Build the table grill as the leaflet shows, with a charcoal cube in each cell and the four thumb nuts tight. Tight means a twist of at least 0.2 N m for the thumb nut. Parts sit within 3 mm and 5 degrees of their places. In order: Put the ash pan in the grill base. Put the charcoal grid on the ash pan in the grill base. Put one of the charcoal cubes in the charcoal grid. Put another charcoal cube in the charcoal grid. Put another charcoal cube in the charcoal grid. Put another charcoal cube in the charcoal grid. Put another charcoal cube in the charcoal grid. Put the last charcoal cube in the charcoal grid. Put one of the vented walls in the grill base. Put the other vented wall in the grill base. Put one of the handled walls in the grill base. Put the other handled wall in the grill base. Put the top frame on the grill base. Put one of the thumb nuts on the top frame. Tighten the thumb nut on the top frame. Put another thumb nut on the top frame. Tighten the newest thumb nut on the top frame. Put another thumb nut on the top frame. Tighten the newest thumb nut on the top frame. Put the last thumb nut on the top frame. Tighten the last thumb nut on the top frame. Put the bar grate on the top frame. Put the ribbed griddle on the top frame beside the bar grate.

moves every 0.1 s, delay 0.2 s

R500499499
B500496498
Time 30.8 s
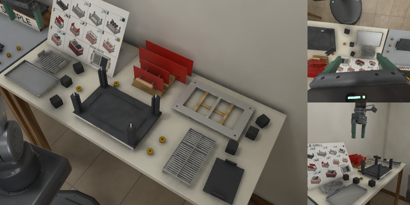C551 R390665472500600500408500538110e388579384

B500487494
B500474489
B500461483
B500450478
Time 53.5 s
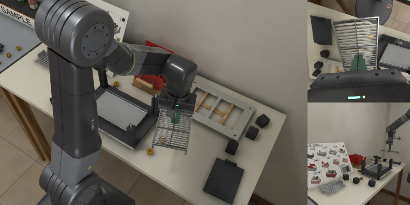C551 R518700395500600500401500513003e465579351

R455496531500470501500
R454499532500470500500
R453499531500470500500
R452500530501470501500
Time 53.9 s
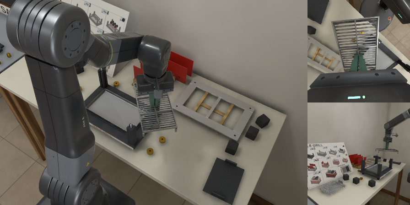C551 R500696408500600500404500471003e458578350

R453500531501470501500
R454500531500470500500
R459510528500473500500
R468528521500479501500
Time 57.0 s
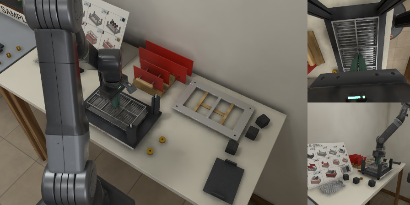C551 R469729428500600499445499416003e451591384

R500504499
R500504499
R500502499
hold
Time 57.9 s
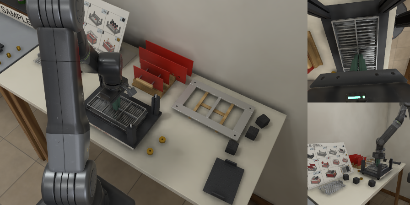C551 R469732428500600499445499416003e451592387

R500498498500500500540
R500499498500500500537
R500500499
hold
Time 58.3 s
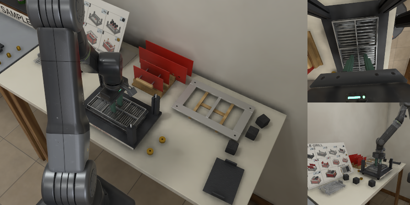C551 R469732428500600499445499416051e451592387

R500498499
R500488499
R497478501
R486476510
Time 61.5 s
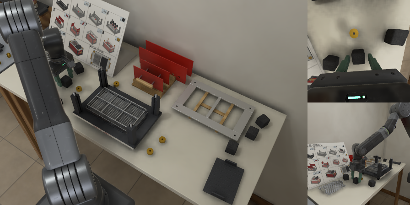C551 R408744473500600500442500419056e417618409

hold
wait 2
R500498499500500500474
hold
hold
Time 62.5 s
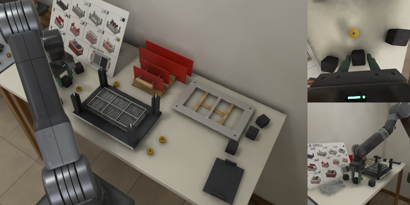C551 R408744473500600500442500419037e417619410

hold
R502494498
R504484497500500500490
R510475493
R520471486
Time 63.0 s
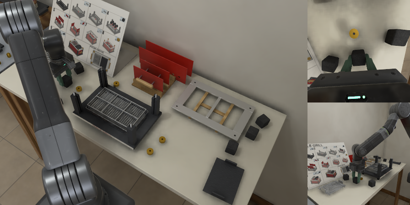C551 R409742473500600500442500419037e418617408

R530470481500499500500
R536472478
R539475476500499500500
R539476476
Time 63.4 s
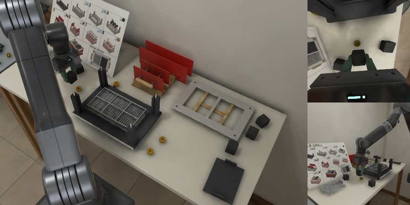C551 R420729466500600500442500418037e426605400

R539475476500499500500
R539475476
R540476475499499499500
R540478475499498499500
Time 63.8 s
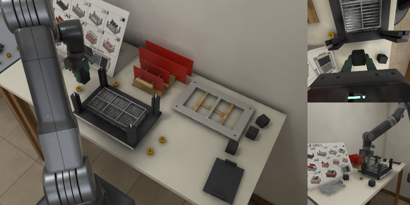C551 R437719456499600501443500418037e436595390

R537490477
R531508481500499500500
R522521486
R514524491
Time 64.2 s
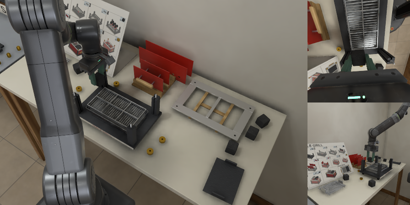C551 R453716446499600500445500416037e444590383

R507521495
R504515497
R502508498
hold
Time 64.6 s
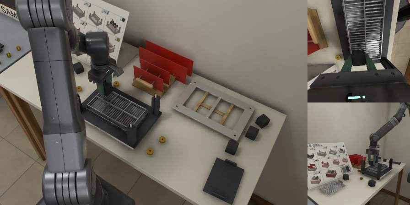C551 R457724444500600500445500416037e445593387

hold
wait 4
R500505498
R500510499
R500510499
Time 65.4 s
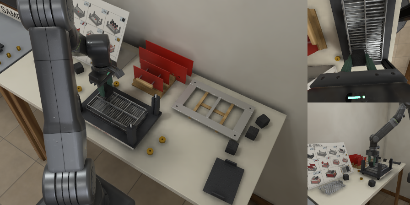C551 R457726444500600500445500416037e445594390

R500506499
R500503499
R500500499
hold
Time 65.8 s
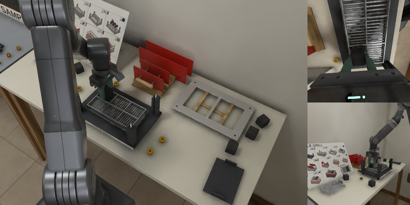C551 R457730444500600500445500416037e445596392

hold
R500500499500500500519
hold
hold
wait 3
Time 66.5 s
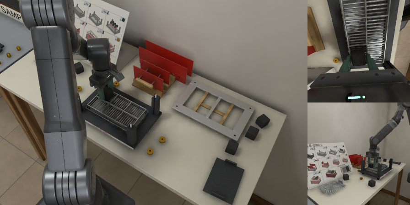C551 R457730444500600500445500416056e445596392

R500493499
R500483499
R500471500
R498461501500501500500
R493457508500502500500
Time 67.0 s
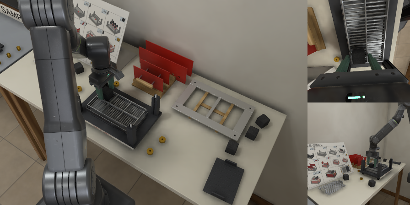C551 R457727444500600500445500416056e445594390

R485459518500504500500
R478470529500507500500
R472485536500508500500
R470500539500508500500
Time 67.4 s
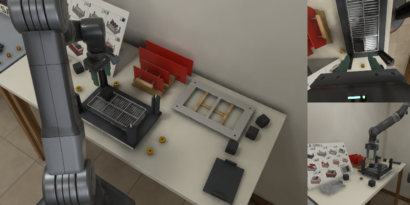C551 R453708450500600500441500419056e444589381

R471511538500509500500
R472519536500509500500
R474525534500508501500
R475529533501507501500
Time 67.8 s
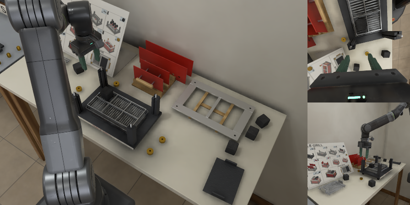C551 R440709467500600499431500427056e437598394

R475530532501507500500
R476528530501507500500
R478525528501506500500
R482521524501505501500
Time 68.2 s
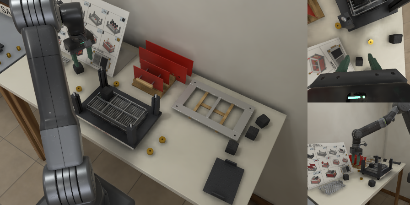C551 R428722482500600499424500436056e430611408

R485517519501504501500
R489513514501504500500
R493508509
R496504504
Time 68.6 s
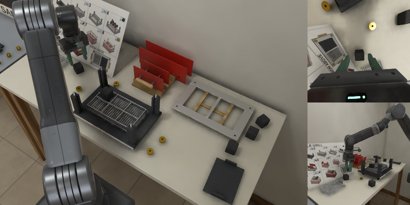C551 R421731492500600500419500441056e425622415

R499501501
R500499499500501500500
hold
hold
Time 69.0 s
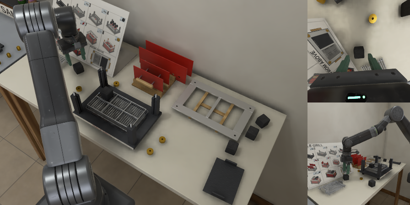C551 R419733494500600500418500443056e425624416

R500499499
hold
R500502499
R500508498
R499514498
R499517498
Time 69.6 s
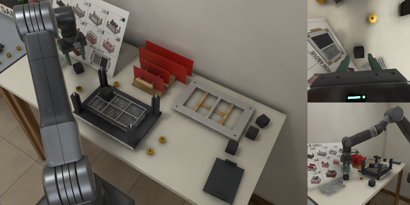C551 R419733494500600500418500443056e425624417

R499517499
R500514499
R500510499
R501508498
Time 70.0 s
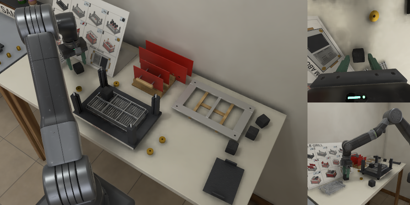C551 R418741494500600500418500443056e424629419

hold
R500501499
R500499499
hold
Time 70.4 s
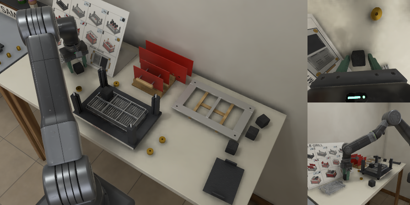C551 R419744494500600500418500443056e423630420

hold
hold
R500499499500500501474
hold
hold
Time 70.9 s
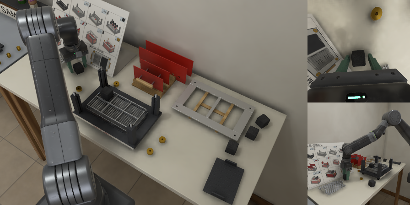C551 R419745494500600500418500443056e423630420

hold
hold
hold
R501497498
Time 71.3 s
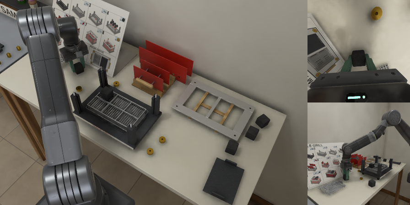C551 R418745494499600500418499443037e424630420

R502487496501501500500
R504476492501504500490
R510472479500511500500
R517473466499517500500
R521475458500522500500
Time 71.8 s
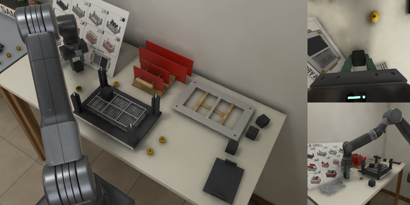C551 R419740493499600501416500445037e424626418

R523477454500525500500
R524479452499525500500
R524479452499525500500
R524479453499525499500
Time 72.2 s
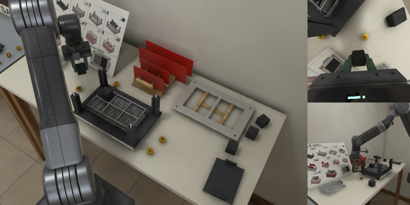C551 R428729476499600501403500474037e430609406

R524479453499525499500
R524480453499525500500
R523483453500525500500
R522493455500524500500
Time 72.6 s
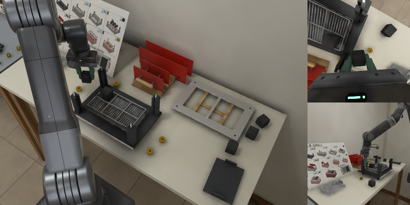C551 R439719454500600500401500517037e438593387

R520504460499521500500
R515515472499515500500
R509521483500509500500
R504519491500505500500
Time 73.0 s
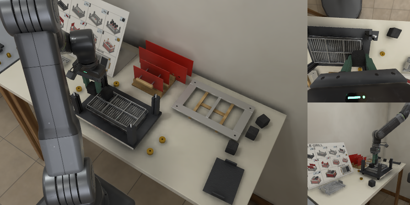C551 R448717437500600500411500546037e442588378

R502513495
R501506497500501500500
hold
R501499499
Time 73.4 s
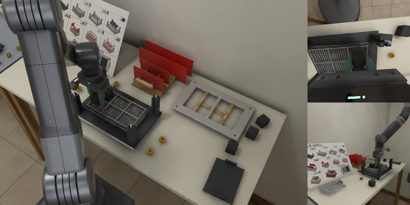C551 R450726432500600500416500554037e442590382

hold
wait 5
R500505500
R501510500
R501510500
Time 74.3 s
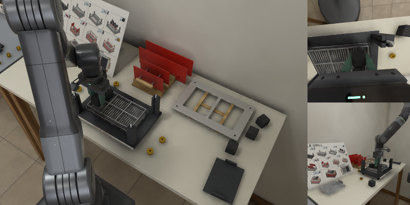C551 R450726432500600500416500554037e442590383

R501507499
hold
R500500499
R500500499
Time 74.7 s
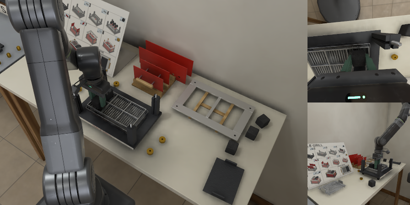C551 R451730433500600500416500554037e441592386

hold
R500500499500499500519
hold
hold
hold
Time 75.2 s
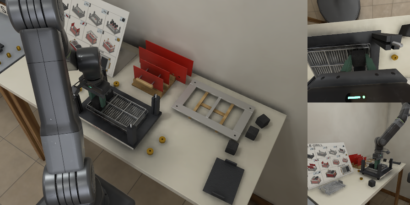C551 R450730433500600500416500554037e441592386

hold
hold
R501498499
R501488499
R500477499
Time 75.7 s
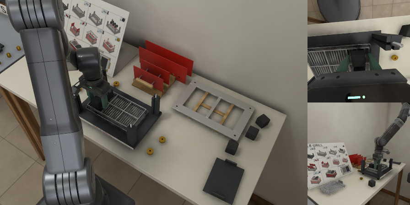C551 R450730433500600500416500554056e441592386

R496465500500501500500
R490459502500502500500
R477462505500503500500
R464470508500505500500
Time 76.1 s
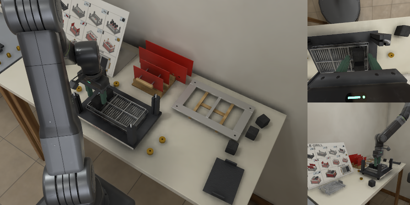C551 R449719433500600500416500555056e442586375

R455478512500506500500
R452485513500506500500
R452497512500506500500
R454509511500506501500
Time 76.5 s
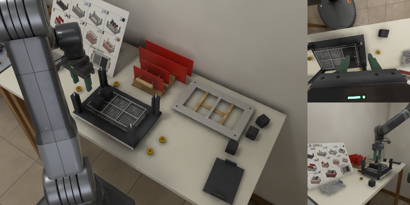C551 R436707436500600500420500560056e438584370

R462525510500505501500
R470537508500504500500
R476540506501504500500
R480537504501503501500
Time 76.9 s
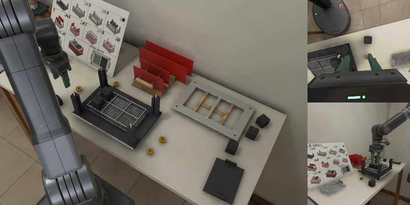C551 R414713442501600500426501567056e426591379

R484530503500502501500
R487524503500502500500
R491516502
R494510500
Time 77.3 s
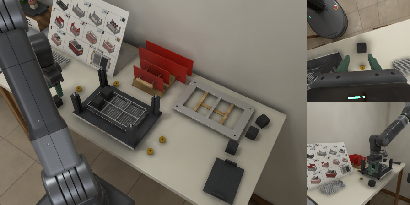C551 R406729444501600500429501570056e418599388

R497505500
hold
hold
hold
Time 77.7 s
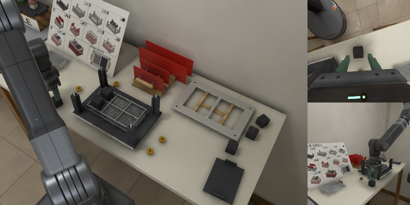C551 R403733445501600500429500571056e416601390

hold
R501505498500501500500
R502511498
R502516499
R501518499
R501517499
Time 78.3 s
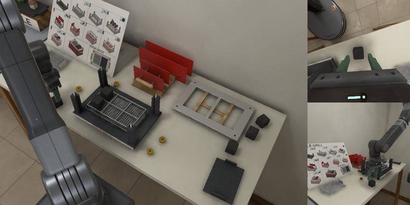C551 R404736445501600500430501572056e415603392

R501513499
R501509499
R500506499
R500503499
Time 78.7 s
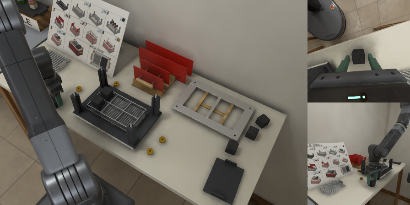C551 R404743445501600500430501571056e413606395

hold
hold
R501499499501500501474
hold
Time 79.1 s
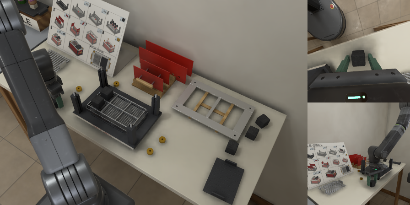C551 R404744445501600500430501571056e412607396

R500499499500500500500
hold
hold
hold
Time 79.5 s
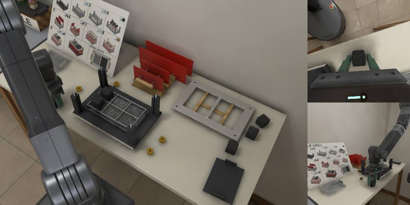C551 R404744445500600500430500571037e412607396

R501498499
R503488498
R505476498500500500490
R510464495500499500500
R516458493
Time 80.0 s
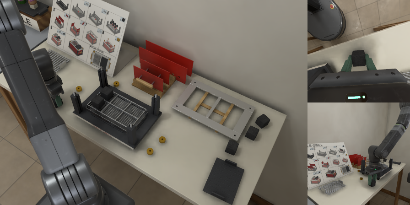C551 R404743444500600500430500571037e413606395

R521453491500498500500
R523452490
R523452490500498500500
R525453489500498500500
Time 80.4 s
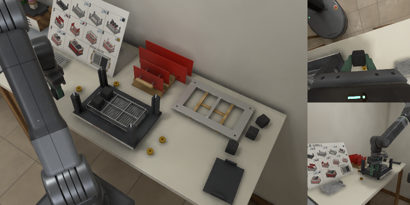C551 R411722442500600501428499570037e425592380

R529458487500498500500
R534465485500497499500
R541481483499496499500
R547496480499496500500
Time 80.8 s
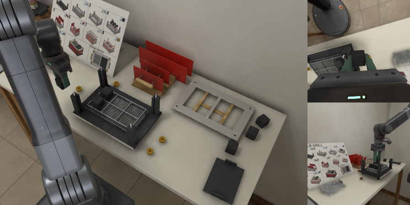C551 R423703437500600501426499568037e436583365

R550507480500496500500
R549512480500496499500
R548517480500496499500
R547520480500496500500
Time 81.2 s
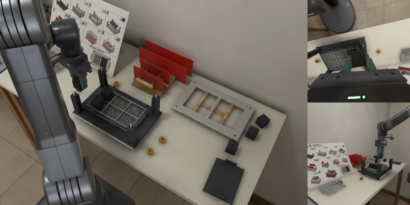C551 R443702429500600500422499563037e443581360

R546522480500496500500
R545522481500497499500
R542521483500497499500
R537520485500497499500
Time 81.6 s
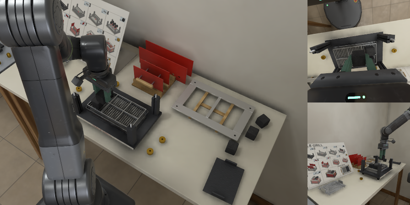C551 R461710421499600500419499558037e448581362

R527521488501498499500
R517521492500498499500
R509517496
R504512498500500500500
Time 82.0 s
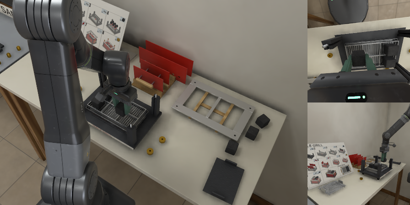C551 R477721414500600501417499555037e456584371

R501506499
R500502499
hold
hold
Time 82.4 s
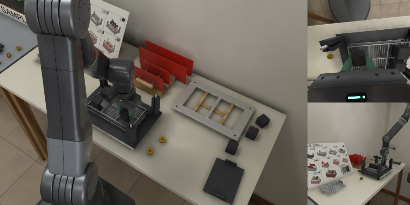C551 R479725414500600501416500555037e457586374

R500499499
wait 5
R500505499
R500510499
R500511499
R500507499
